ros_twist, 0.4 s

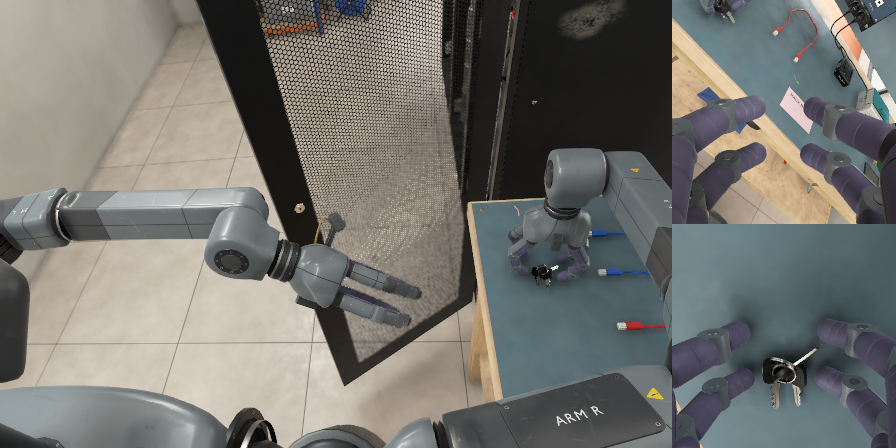R 568 -572 18, 3 -1 -100, -21 -98 0, 54, tips 22 -36 176, 22 36 176, -22 36 176, -22 -36 176. L 365 -283 222, -5 -84 -55, -65 -39 65, 30, tips 22 24 176, 22 -24 176, -22 -24 176, -22 24 176. Camera -5 -309 854, 64 16 -75, 7 -99 -16

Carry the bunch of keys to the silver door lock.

right_twist: {linear: {x: -0.001, y: 0.000, z: -0.003}, angular: {x: 0.00, y: 0.00, z: 0.00}}
right_gripper: {position: 0.043}
right_thumb: {thumb_x: 0.000, thumb_y: 0.021, thumb_z: 0.001}
right_index: {index_x: 0.000, index_y: -0.020, index_z: 0.000}
right_middle: {middle_x: 0.000, middle_y: -0.017, middle_z: 0.000}
right_ring: {ring_x: 0.000, ring_y: 0.017, ring_z: 0.000}
left_twist: {linear: {x: 0.000, y: 0.000, z: 0.000}, angular: {x: 0.00, y: 0.00, z: 0.00}}
left_gripper: {position: 0.030}
left_thumb: {thumb_x: 0.000, thumb_y: 0.000, thumb_z: 0.000}
left_index: {index_x: 0.000, index_y: 0.000, index_z: 0.000}
left_middle: {middle_x: 0.000, middle_y: 0.000, middle_z: 0.000}
left_ring: {ring_x: 0.000, ring_y: 0.000, ring_z: 0.000}
